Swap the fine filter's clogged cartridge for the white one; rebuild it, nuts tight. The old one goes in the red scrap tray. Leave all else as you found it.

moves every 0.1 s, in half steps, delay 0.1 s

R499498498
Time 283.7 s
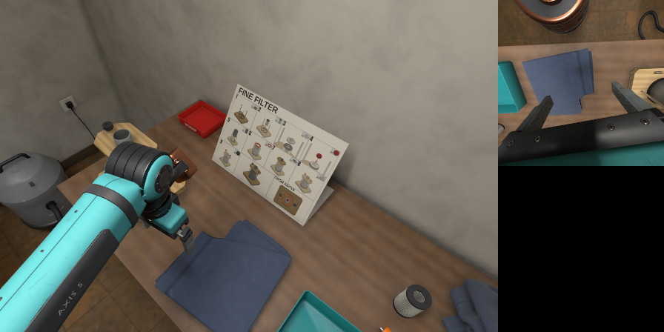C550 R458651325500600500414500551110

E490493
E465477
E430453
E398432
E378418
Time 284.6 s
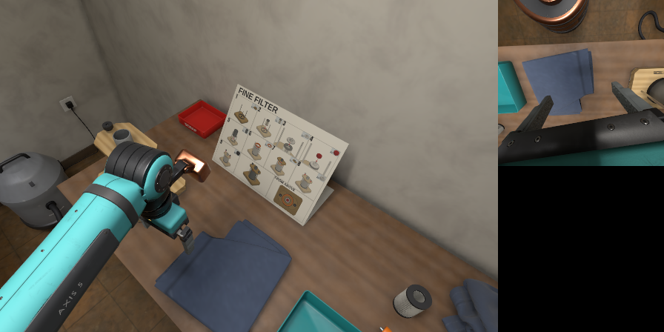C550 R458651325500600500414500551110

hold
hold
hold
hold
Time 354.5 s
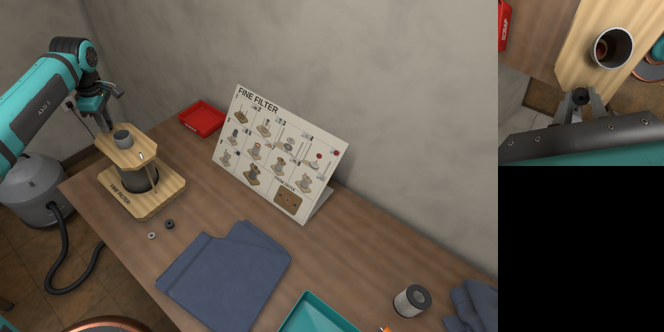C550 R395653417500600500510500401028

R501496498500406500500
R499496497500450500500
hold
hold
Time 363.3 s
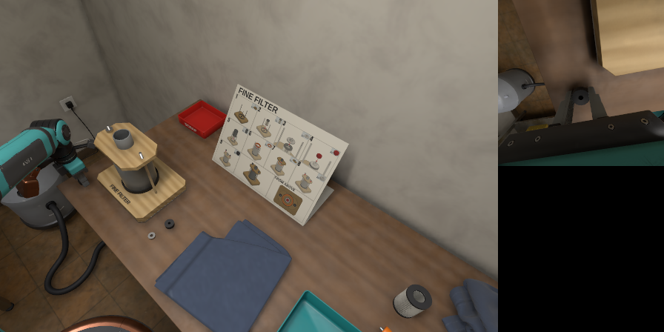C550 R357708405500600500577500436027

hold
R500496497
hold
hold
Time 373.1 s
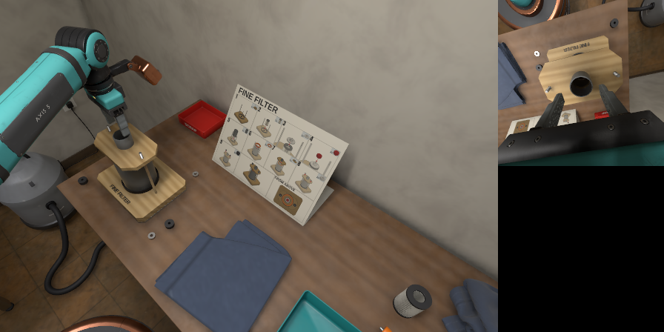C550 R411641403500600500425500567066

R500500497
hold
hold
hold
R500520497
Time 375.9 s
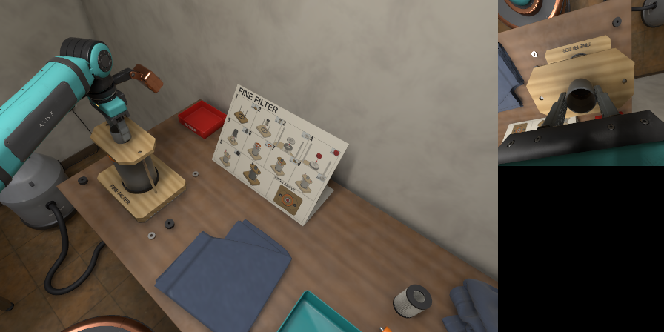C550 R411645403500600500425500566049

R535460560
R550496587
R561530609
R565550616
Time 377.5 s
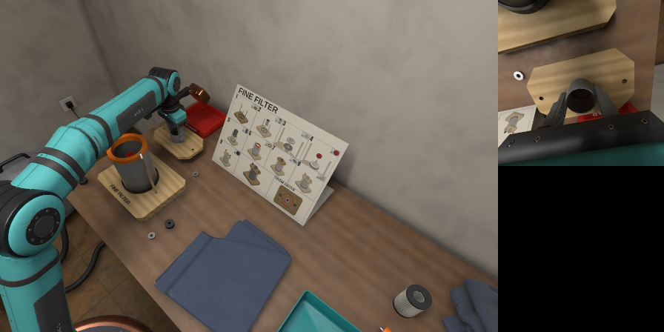C550 R436695448500600500425501566049

R500526497
hold
hold
hold
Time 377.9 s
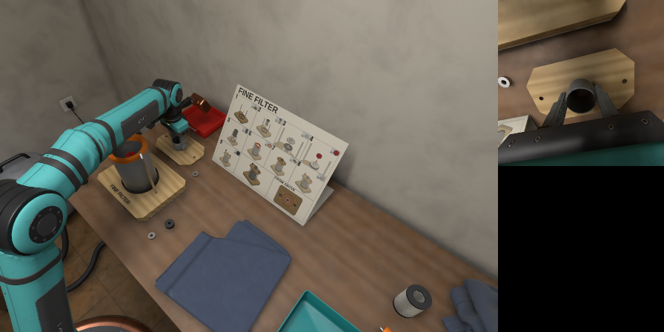C550 R436703448500600500425500566049

R500498497500500500513
hold
hold
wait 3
R500468497
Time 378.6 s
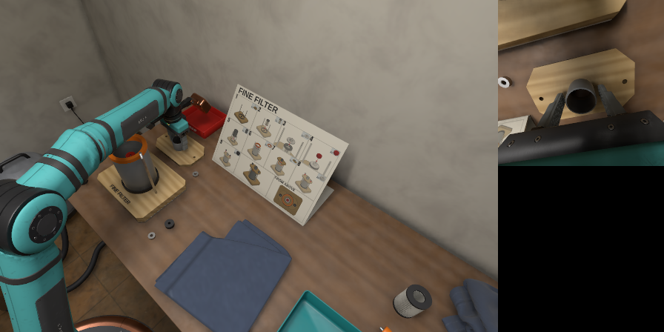C550 R436703448500600500425500566062

R500434497
R496390490
R491368478
R483358456
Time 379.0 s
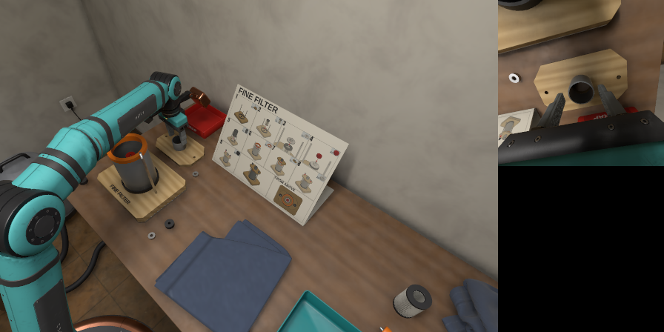C550 R436693448500600500425500566062

R476362436
R466376413
R458392395500502500500
R453412384500508500500
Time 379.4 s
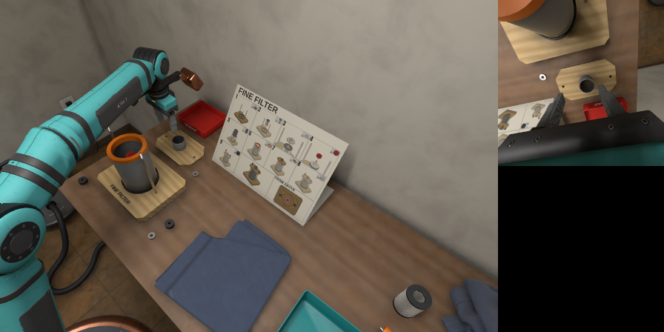C550 R432669438501600500425500566062

R449424377500516500500
R448436372499540501500
R447440368499564501500
R448450368499580501500
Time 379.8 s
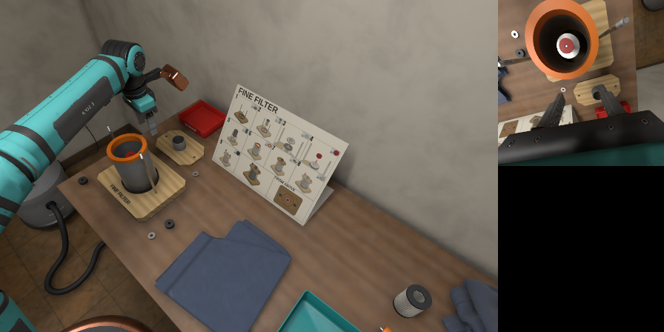C550 R423655417501600500432500574062

R449462376500580500500
R459492400500568500500
R470518428498552499500
R484534460498536501500
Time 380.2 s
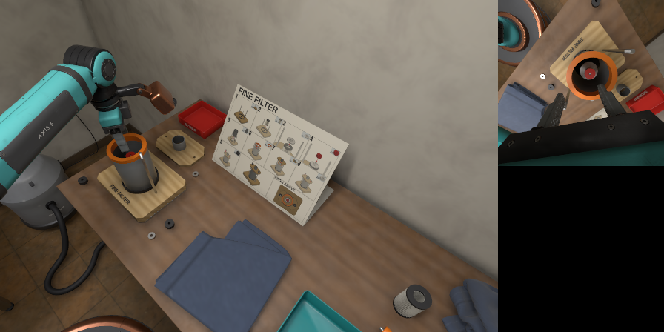C550 R414648395500600501474499597062

R493532482498524502500
R497522492500514500500
R498512496500508500500
hold
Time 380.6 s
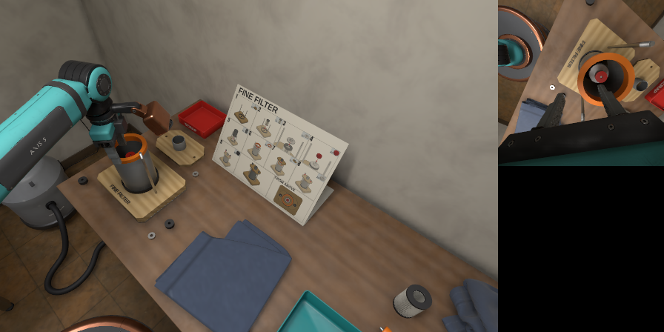C550 R412654390500600500493500600062

hold
hold
hold
hold
R500514498500500500470
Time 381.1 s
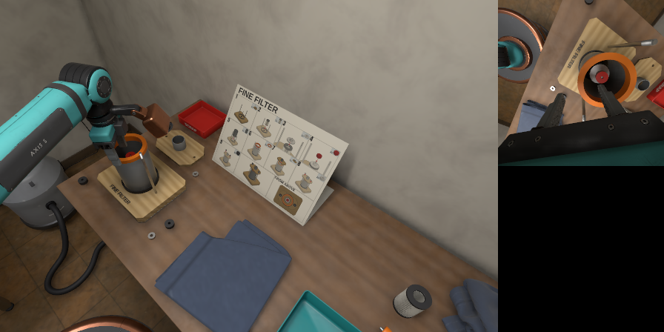C550 R412655390500600500494500600062

R500530498
R500540498
R500534498
R500520498
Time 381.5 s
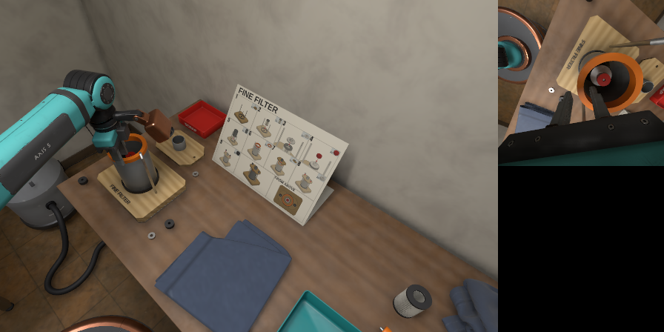C550 R412660390500600500494500600032

hold
hold
hold
R500498498500500500468
hold
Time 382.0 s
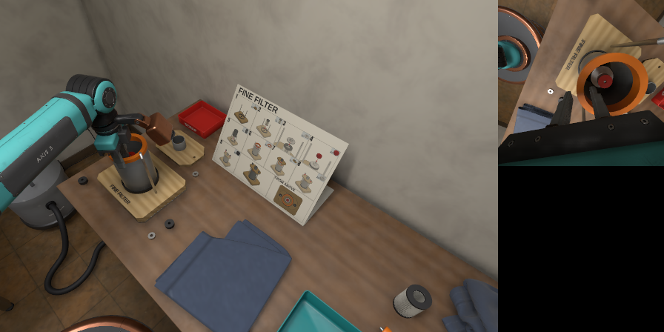C550 R412662390500600500494500600032

hold
hold
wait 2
R500482498
R500464498
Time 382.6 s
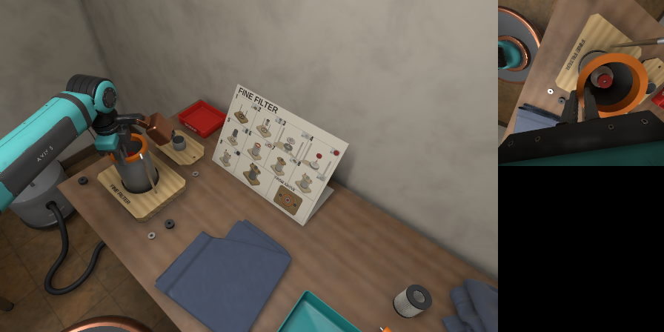C550 R412662390500600500494500600012

R502434496500506500500
R508410492500514500500
R529390483500522500500
R553388473500524500500
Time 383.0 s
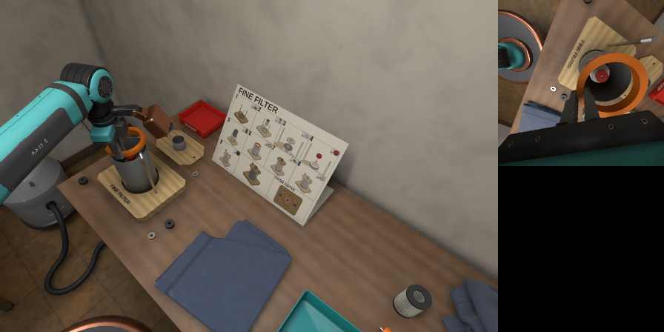C550 R412653390500600500498500600012

R584414459500526500500
R607452448500528500500
R625496440500528500500
R631530438500528498500
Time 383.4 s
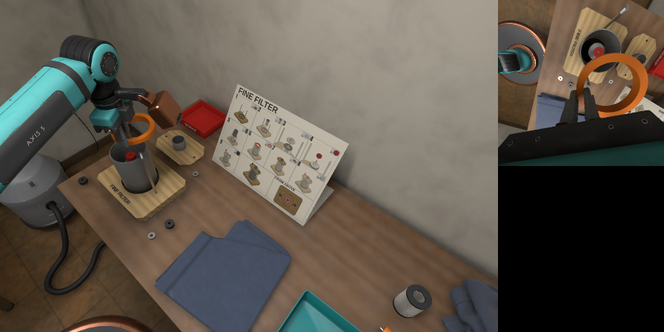C550 R425637384499600500514500599012

R621566441500530498500
R607594447499530496500
R582622458499530498500
R557638470499528498500
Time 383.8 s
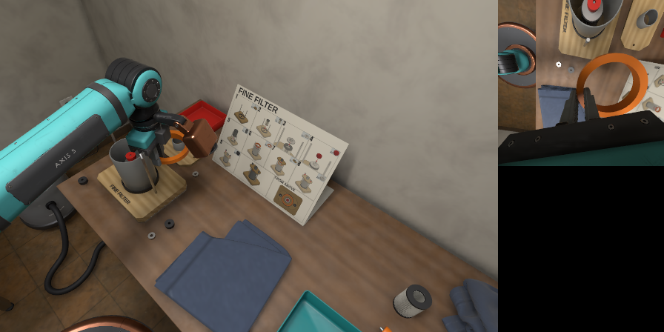C550 R447646374499600500532500595012

R532650483499530498500
R514654492499530498500
R504656496499530498500
R500654496501528497500
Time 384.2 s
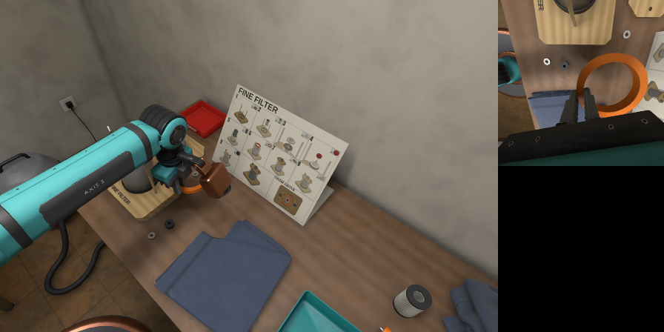C550 R455672370499600500549501587012

R498642497502526499500
R498622497502524499500
R499590498500516500500
R499560498
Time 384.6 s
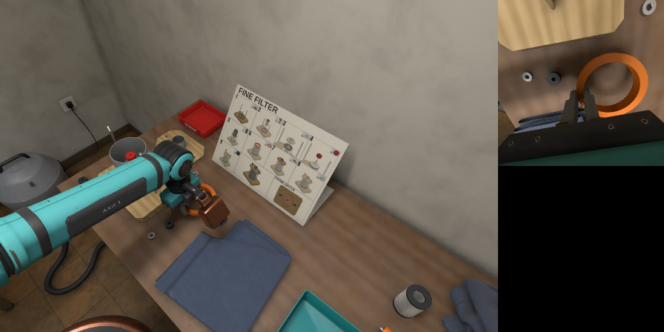C550 R455699370500600500563500578012

R499528498500502500500
R499510498
hold
hold
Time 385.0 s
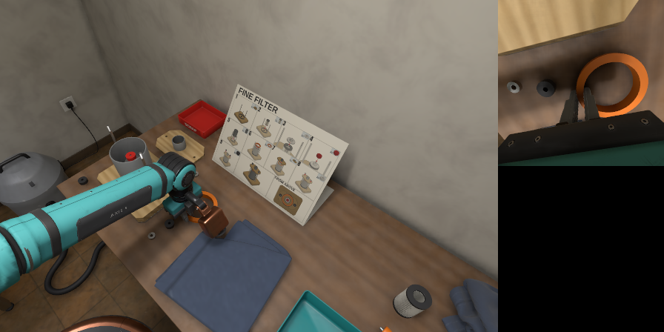C550 R455707370500600500566500575012

R499498498500500500513
hold
hold
R500498500
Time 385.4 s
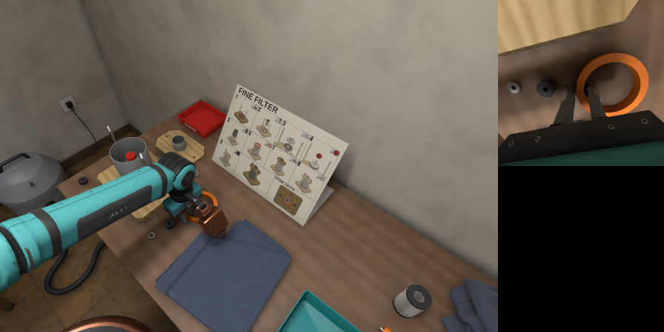C550 R455707370500600499566501575025

hold
hold
hold
R499468498502500499515
R499436498
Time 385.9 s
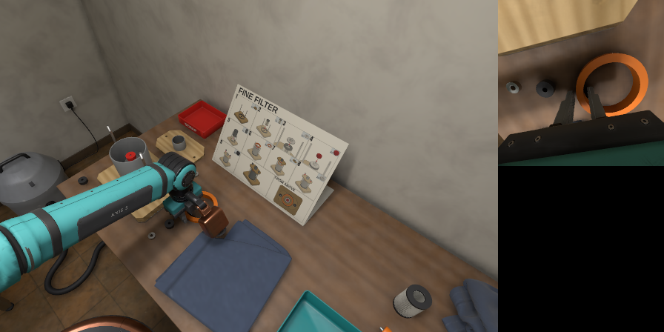C550 R455707370500600500566501575025

R497394500
R493370501
R485356510
R473352518
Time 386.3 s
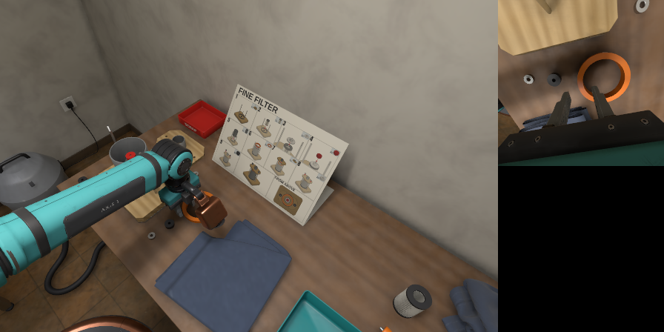C550 R455691370500600500566500575040

R455360531
R439366543
R425378555498500501500
R416388562498504501500
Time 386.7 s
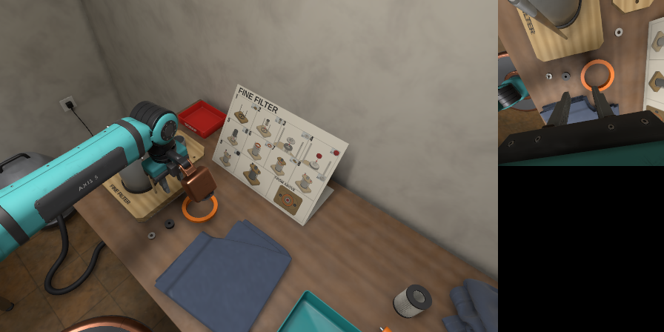C550 R448666375501600500566499575040

R406402569500524503500
R399414573501546501500
R392432578501562501500
R392454580501566501500
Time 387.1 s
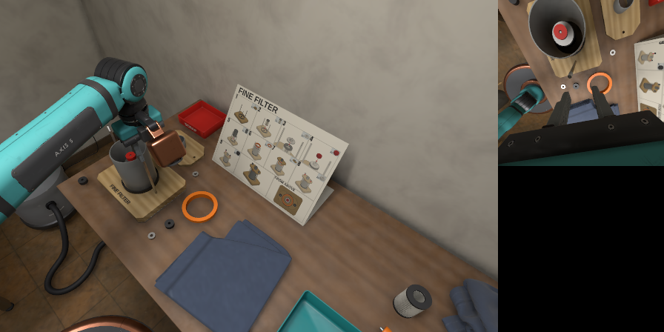C550 R432647387501600500575500566040

R403494571500562503500
R422532557501556503500
R449564536499550502500
R469576521499544502500
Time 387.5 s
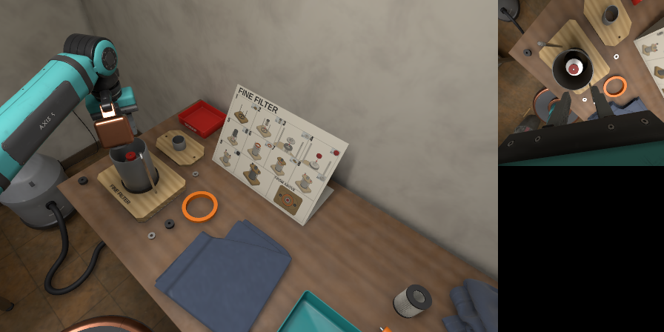C550 R415644400501600500595499533040

R485566509499534502500
R493546503502522502500
R498524500502512500500
R498512498502506500500
